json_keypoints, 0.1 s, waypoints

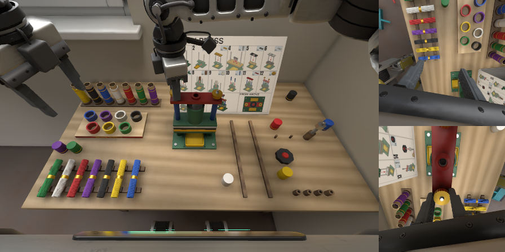R 441 41 233, 0 0 -100, -97 -26 0, 29. L 344 259 309, 0 0 -100, 94 -33 -1, 70. Base. Head 0 55. Camera 112 0 535, 57 0 -82, 0 -100 0
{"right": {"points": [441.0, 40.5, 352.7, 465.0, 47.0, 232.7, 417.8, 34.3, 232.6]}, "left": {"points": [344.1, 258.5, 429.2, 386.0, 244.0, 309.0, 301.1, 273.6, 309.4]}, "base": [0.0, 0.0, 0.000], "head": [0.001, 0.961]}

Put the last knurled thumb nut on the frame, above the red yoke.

{"right": {"points": [441.4, 40.5, 352.1, 458.4, 64.1, 232.1, 424.4, 17.4, 232.0]}, "left": {"points": [344.5, 258.1, 429.2, 386.2, 243.3, 309.0, 301.6, 273.6, 309.5]}, "base": [-0.3, 0.0, 0.000], "head": [-0.007, 0.957]}
